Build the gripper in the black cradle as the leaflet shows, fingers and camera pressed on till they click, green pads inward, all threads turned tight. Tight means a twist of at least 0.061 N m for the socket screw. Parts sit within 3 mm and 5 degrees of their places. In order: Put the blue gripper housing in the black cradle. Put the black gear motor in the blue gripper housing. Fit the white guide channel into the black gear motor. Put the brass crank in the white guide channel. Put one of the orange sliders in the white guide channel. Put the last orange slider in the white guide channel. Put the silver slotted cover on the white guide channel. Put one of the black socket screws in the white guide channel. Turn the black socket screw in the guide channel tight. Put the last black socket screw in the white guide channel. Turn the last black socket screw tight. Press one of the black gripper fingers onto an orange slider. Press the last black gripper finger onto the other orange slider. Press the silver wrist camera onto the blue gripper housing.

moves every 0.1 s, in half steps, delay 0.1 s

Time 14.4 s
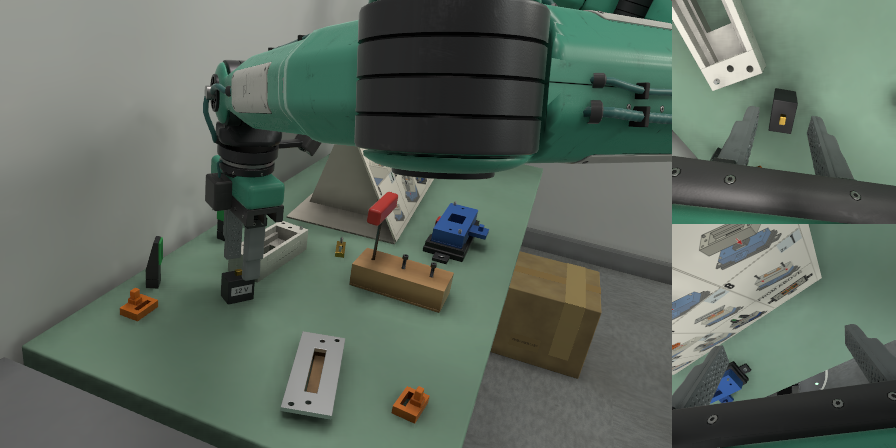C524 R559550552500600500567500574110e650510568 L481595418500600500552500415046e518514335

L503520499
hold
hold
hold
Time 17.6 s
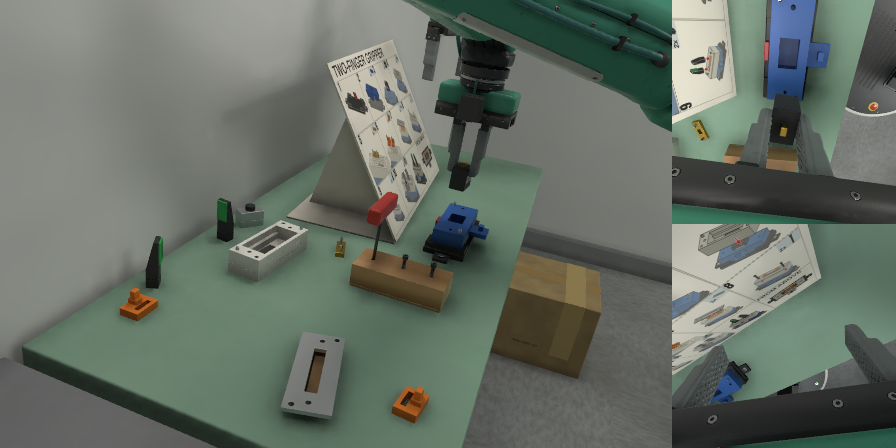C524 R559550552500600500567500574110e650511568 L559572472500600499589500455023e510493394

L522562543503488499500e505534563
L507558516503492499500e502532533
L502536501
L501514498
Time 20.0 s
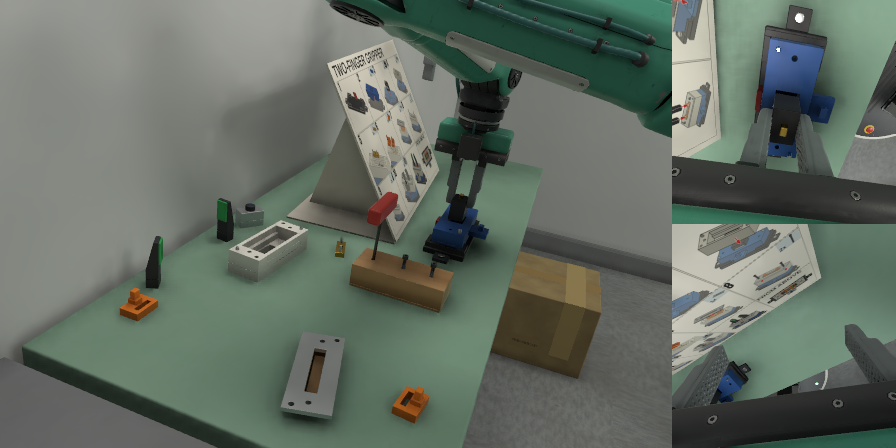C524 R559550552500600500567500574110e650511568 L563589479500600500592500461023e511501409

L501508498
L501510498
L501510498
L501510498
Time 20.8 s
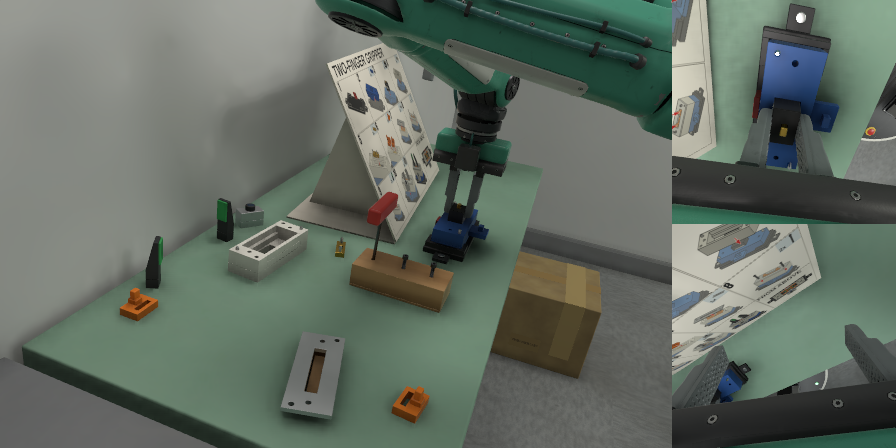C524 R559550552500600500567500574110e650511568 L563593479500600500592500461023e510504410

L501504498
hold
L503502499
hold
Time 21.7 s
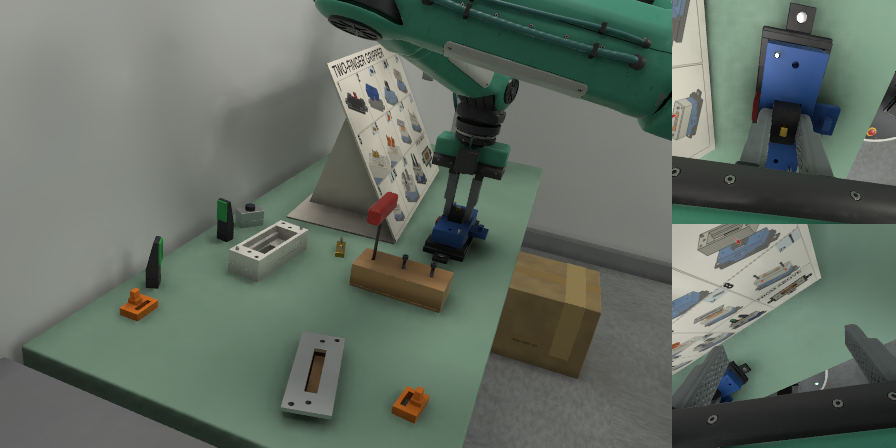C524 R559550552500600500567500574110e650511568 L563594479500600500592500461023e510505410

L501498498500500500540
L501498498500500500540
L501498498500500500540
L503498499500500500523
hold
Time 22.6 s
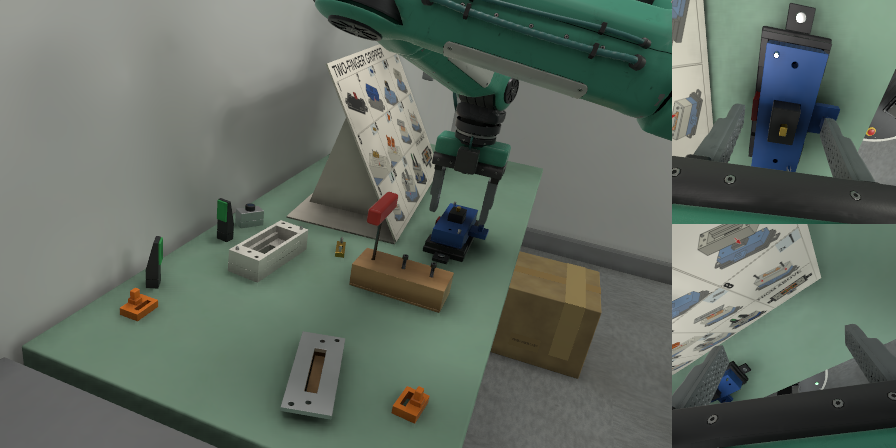C524 R559550552500600500567500574110e650511568 L563594479500600500592500461072e510505410

L471424483
L445414471500502500500e494458427
L426412460
L416416454500504500500
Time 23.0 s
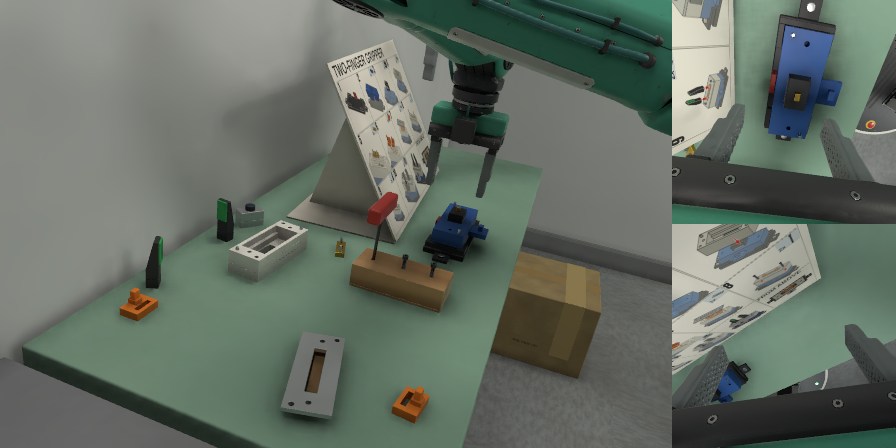C524 R559550552500600500567500574110e650511568 L557580476500600500592500461072e509497401

L411420453
L407424453500504500500
L403434451e506494413
L401458447497502501500e506504425
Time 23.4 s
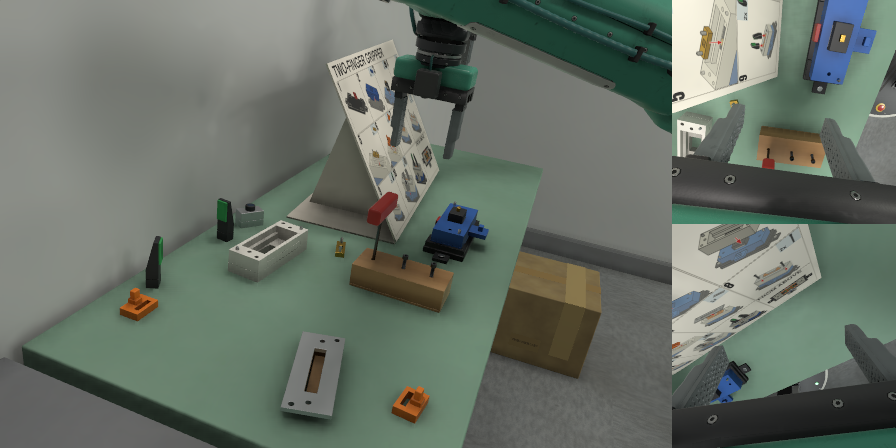C524 R559550552500600500567500574110e650511568 L538563467500600501591500458072e509494379

L398492445497504501500e505516431
L398530448e502532441
L404562454500502500500e499542453
L412580456499502502500e498546464
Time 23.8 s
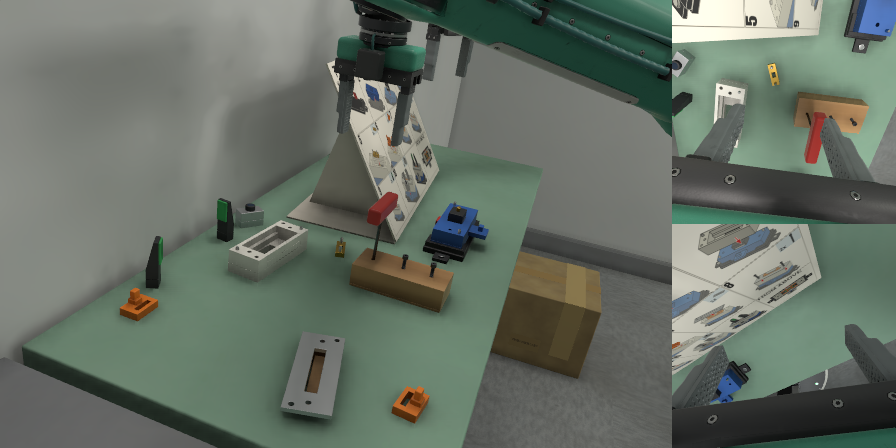C524 R559550552500600500567500574110e650511568 L517561456500600500590500456072e510497363

L417584456499504502500e499538474
L420584458501504503500
L422582459
L432572465501502503500
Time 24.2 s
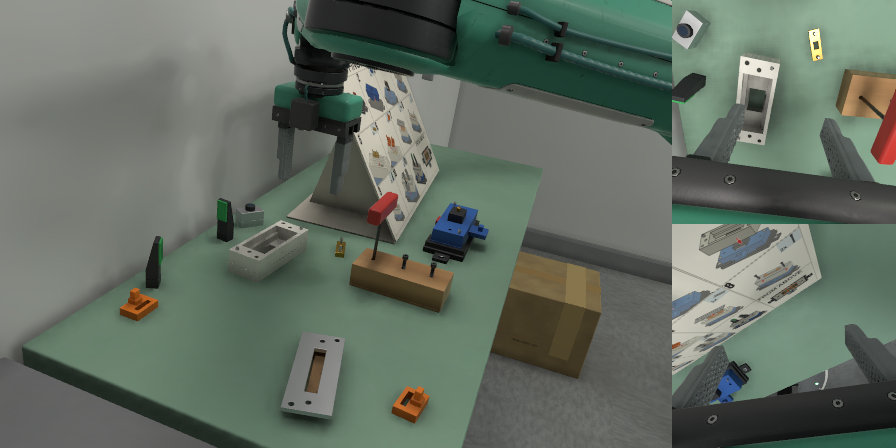C524 R559550552500600500567500574110e650511568 L498578447501600500589499454072e511505356

L446554473499502502500
L464536482
L484516491
hold
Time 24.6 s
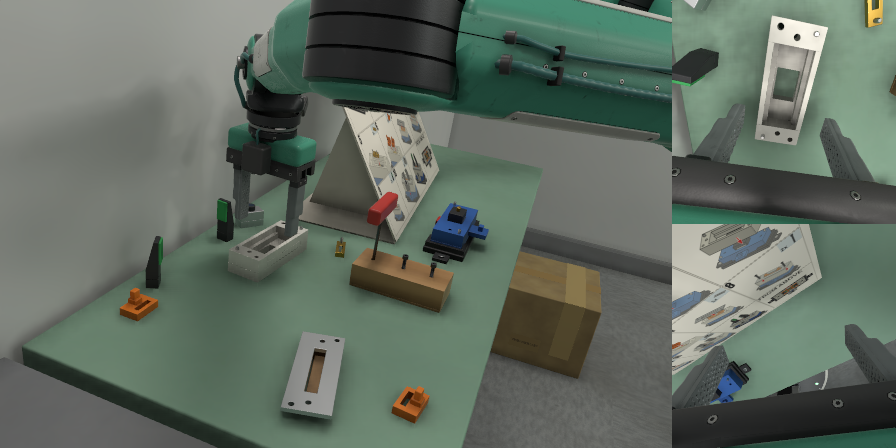C524 R559550552500600500567500574110e650511568 L486591441500600500588500453072e510511354

hold
hold
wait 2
L503496502
hold
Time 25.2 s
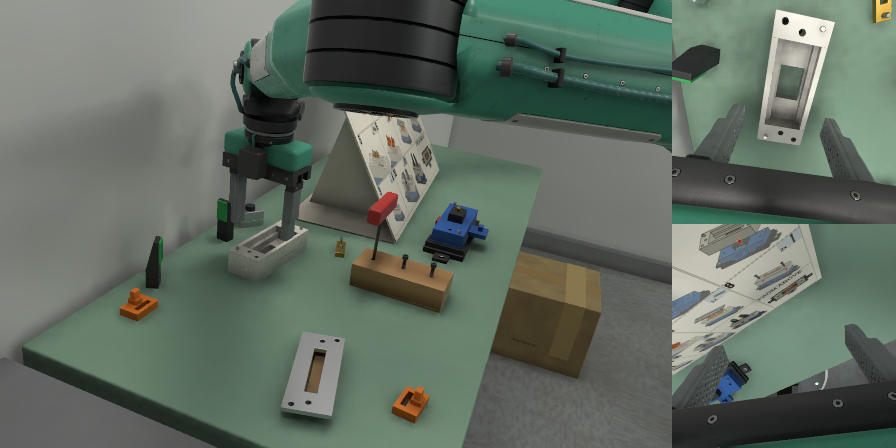C524 R559550552500600500567500574110e650511568 L486591441500600500588500453072e510511354

hold
hold
L504516500
L504534500500502500500
L504542498e496510511
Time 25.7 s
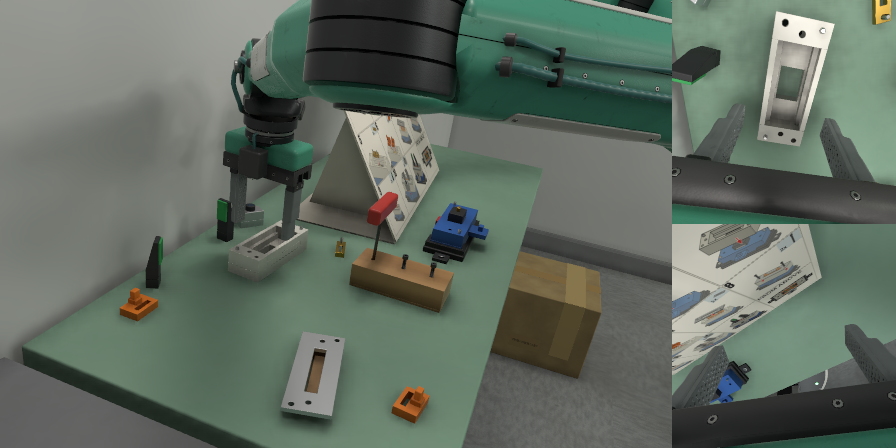C524 R559550552500600500567500574110e650511568 L486592441500600500588500453072e510511354

L503538499e496508511
L504530500e497506510
L504520500
L503510499
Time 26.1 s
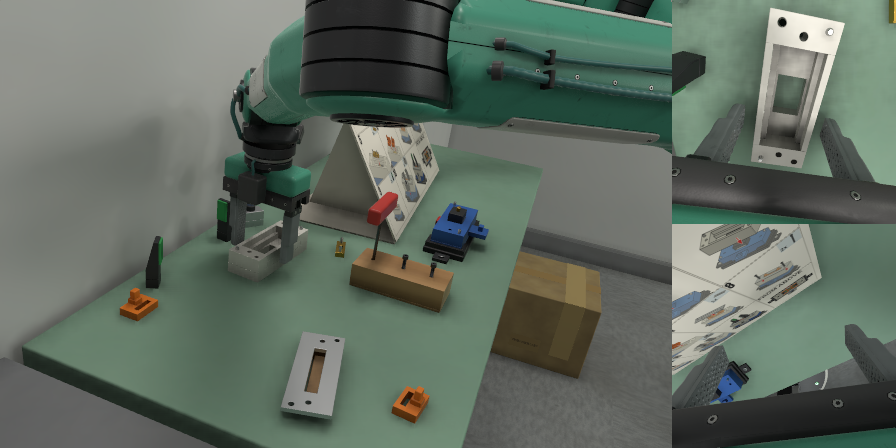C524 R559550552500600500567500574110e650511568 L486601441500600500588500452072e510513356

hold
L503498499
hold
L503496499500500500460
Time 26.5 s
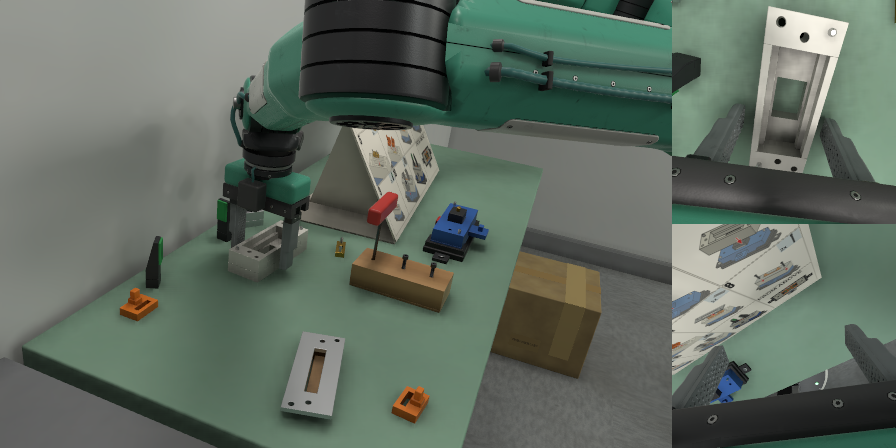C524 R559550552500600500567500574110e650511568 L486602441500600500588500452072e509514356

L503496499500500500460
L503498499500500500460
L502498501500500500490
L502494501500500500490
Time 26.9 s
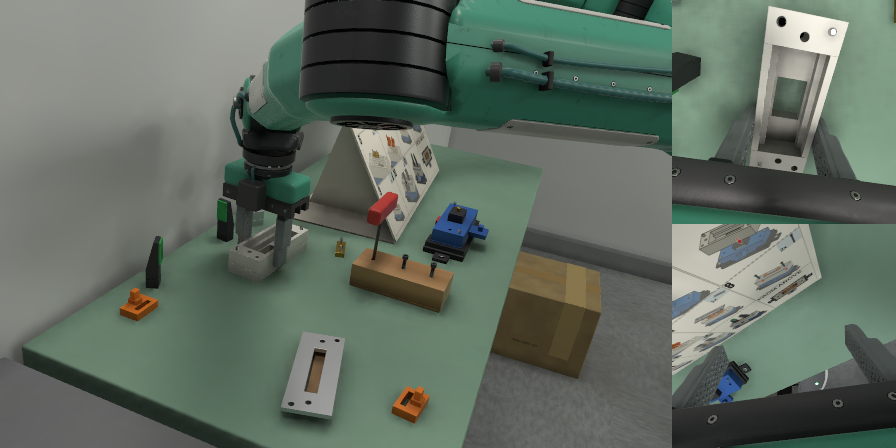C524 R559550552500600500567500574110e650511568 L486602441500600500588500452050e509514356

L504472500500500500490
L504442500
L504406500502498501500
L504380500e508462486
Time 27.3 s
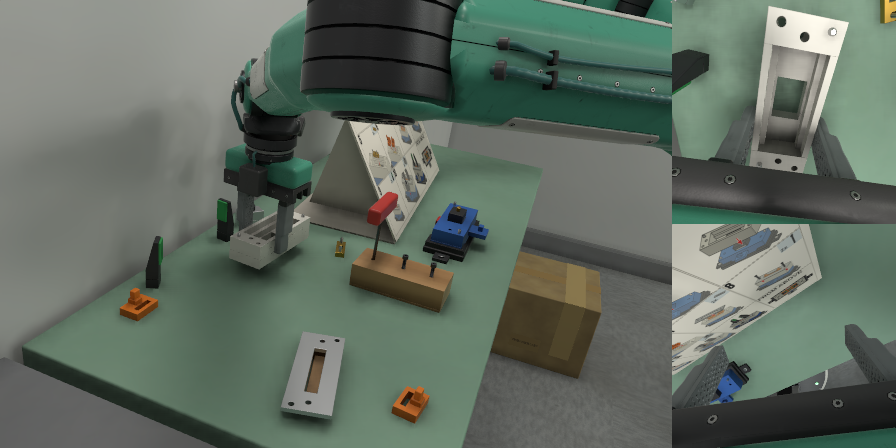C524 R559550552500600500567500574110e650511568 L486595441500600500588500452050e510513355

L515368497500496500500e510456487
L534374489e512464479
L569402477498496499500e517480463
L603434469e519490455
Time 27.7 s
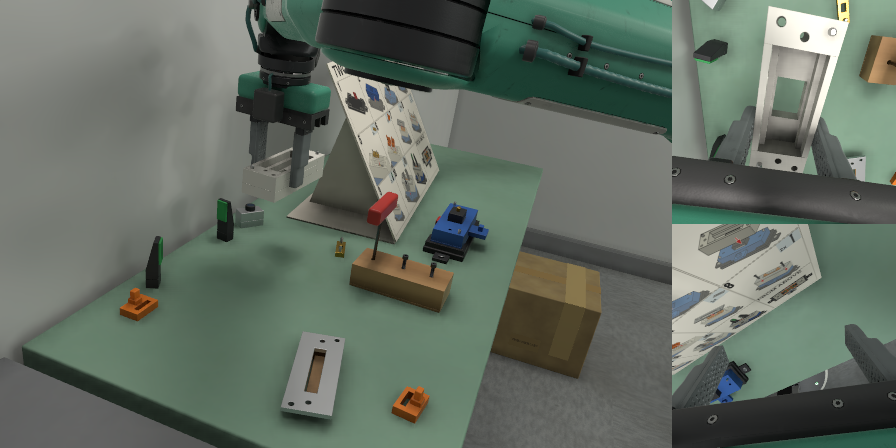C524 R559550552500600500567500574110e650511568 L491569439499600500589501454050e513505350

L623468474500498500500e516498465
L631488490501496498500e508494486
L634498520499496497500
L629500549
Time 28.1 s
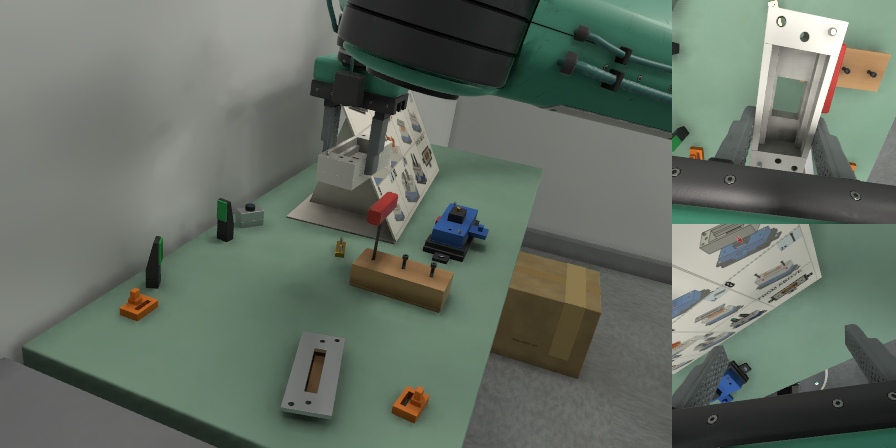C524 R559550552500600500567500574110e650511568 L516563435499600500590501457050e516504342

L619500571498498499500
L612500586500496500500e472458620
L609498591e479456636
L607500592501498498500e489460644
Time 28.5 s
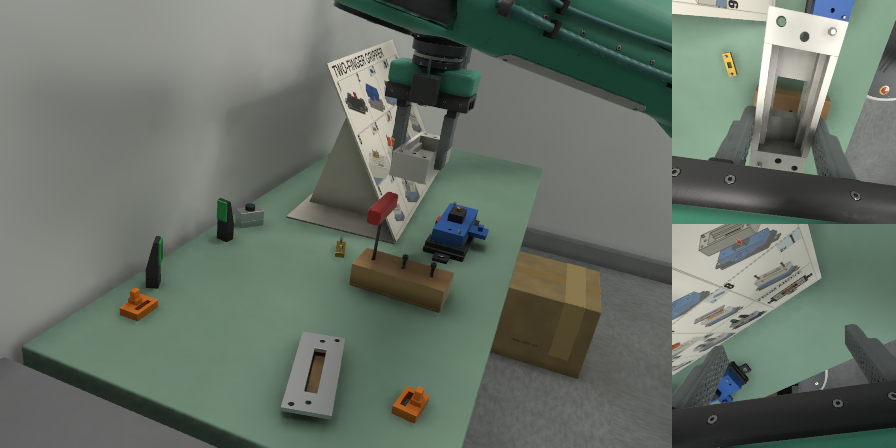C524 R559550552500600500567500574110e650511568 L539563450499600500591501459050e511497359

L608512590501496498500e496474650
L602528587e503488647
L580560569501498498500e505514628
L554586547501498498500e503534599
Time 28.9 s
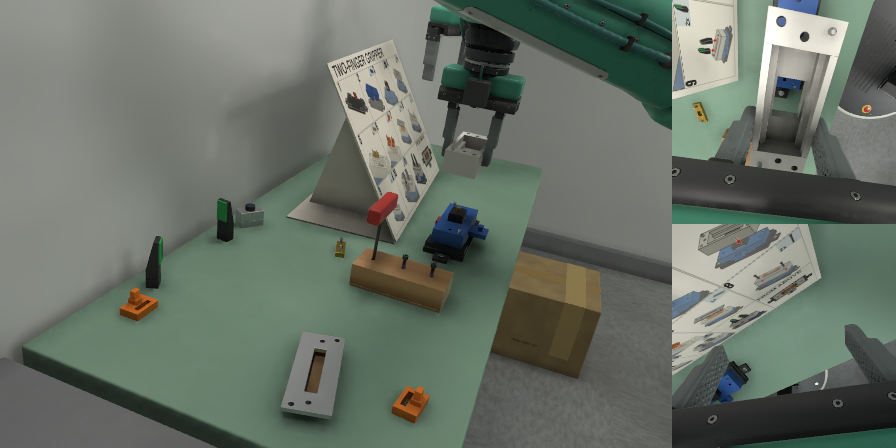C524 R559550552500600500567500574110e650511568 L559567468499600499592500461050e510490389

L528588523
L512572507502498501500
L504542500
hold
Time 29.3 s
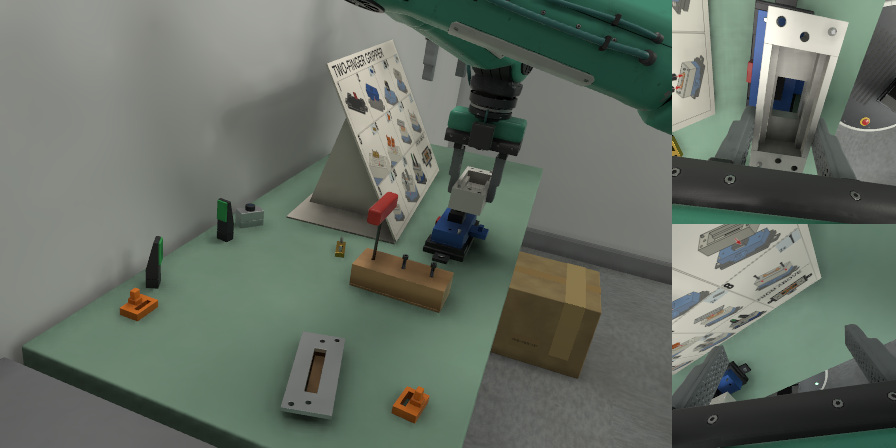C524 R559550552500600500567500574110e650511568 L564584472499600499592500462050e510497403

hold
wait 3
L501498498
L499498497
hold
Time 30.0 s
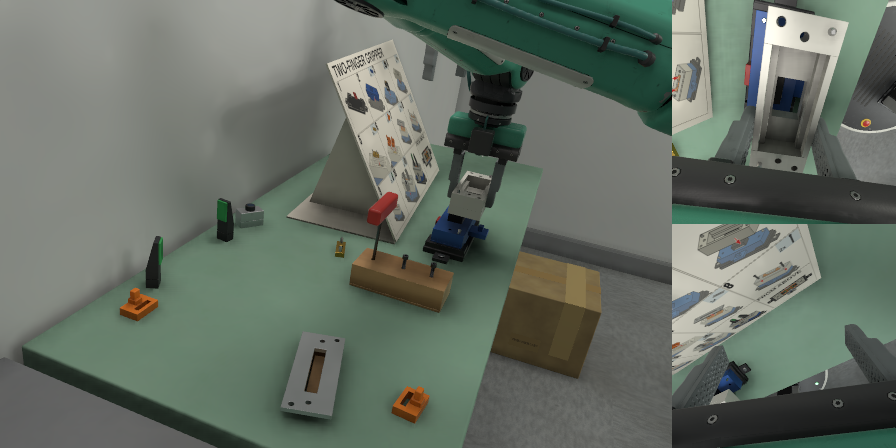C524 R559550552500600500567500574110e650511568 L565584473499600500592500462050e510499404

hold
hold
L500500500
L497502501
L495504501
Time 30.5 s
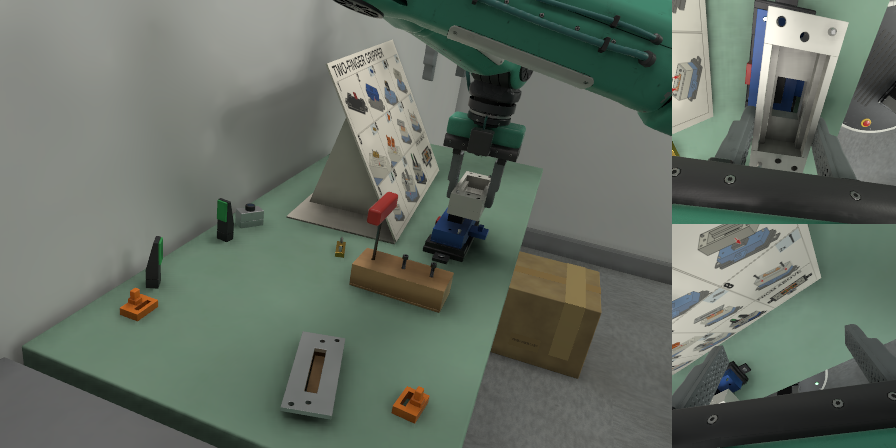C524 R559550552500600500567500574110e650511568 L564585473499600500592500462050e510499404

L492504502500502500500
L492504502
L492504502
L495504501
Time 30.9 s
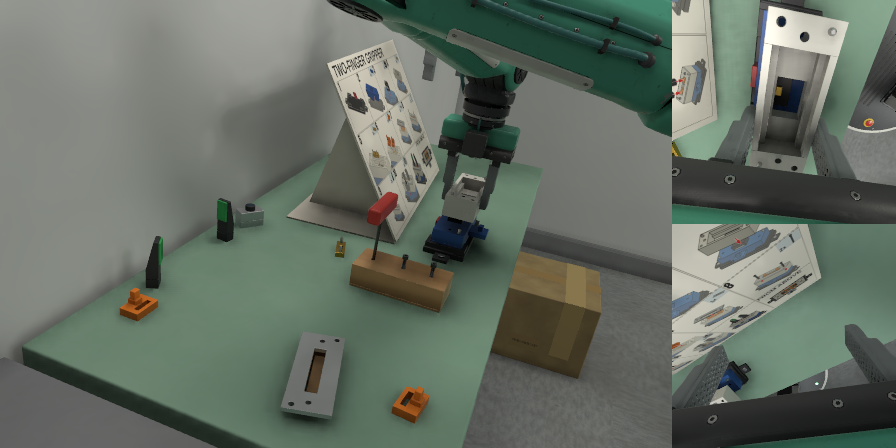C524 R559550552500600500567500574110e650511568 L562586473500600500592500461050e510500404

L495504501500502500500
L496504500
L497504501
L498504499
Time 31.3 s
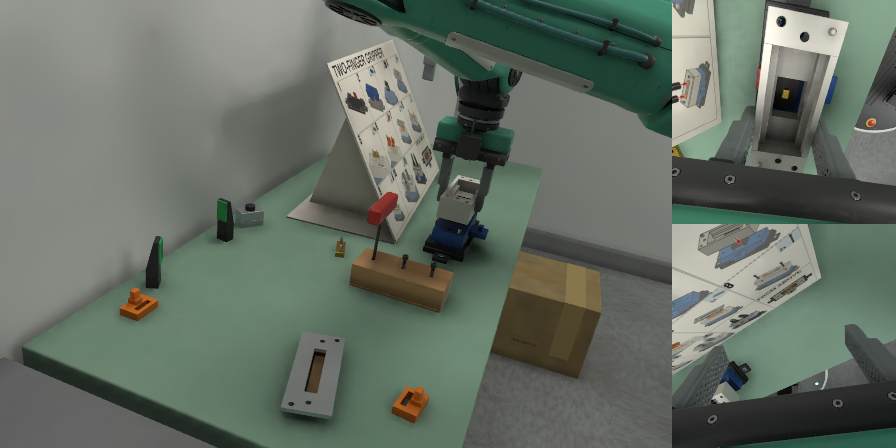C524 R559550552500600500567500574110e650511568 L561587474500600499592500460050e509501403

L500504500
L501504498
L503502499
L501504498
